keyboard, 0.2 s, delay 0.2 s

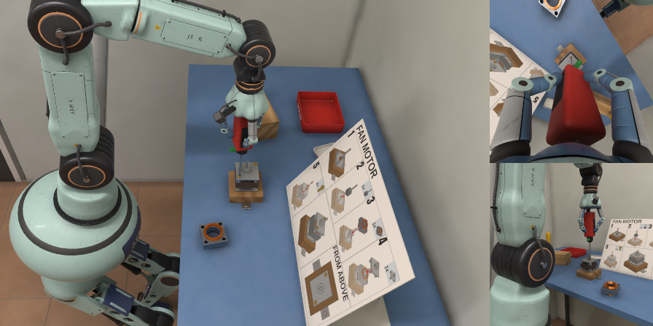R 47 764 775, -2 100 1, -32 -1 95, 39, tips 0 -24 145, 25 15 146, -26 15 146. Base. Camera 998, 5 74 67, 100 -7 0

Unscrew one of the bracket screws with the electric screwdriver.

> r3 x15
